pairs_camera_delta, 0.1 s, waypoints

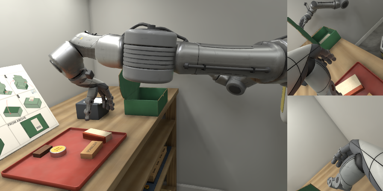R 23 -188 1411, -79 43 -43, -55 -20 81, 37, tips 14 25 134, 25 77 135, 6 78 135, -11 78 131. L -155 58 840, 5 96 29, -50 27 -82, 99, tips 9 7 133, 25 -108 135, 7 -108 135, -11 -109 131. Base. Camera 1226, -4 -96 -26

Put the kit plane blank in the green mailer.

R: position x=+0 y=+0 z=+0 rotation rx=-0.2 ry=+0.4 rz=+0.5 grip=-1 thumb thumb_x=+0 thumb_y=+0 thumb_z=+0 index index_x=+0 index_y=-1 index_z=+0 middle middle_x=+0 middle_y=+1 middle_z=+1 ring ring_x=+0 ring_y=-1 ring_z=+0 | L: position x=-7 y=+21 z=-4 rotation rx=-0.7 ry=+0.6 rz=+0.4 grip=+1 thumb thumb_x=+0 thumb_y=+0 thumb_z=+0 index index_x=+0 index_y=-1 index_z=+0 middle middle_x=+0 middle_y=+0 middle_z=+0 ring ring_x=+0 ring_y=+0 ring_z=+0 | base forward=+0 left=+0 turn_left=+0.0
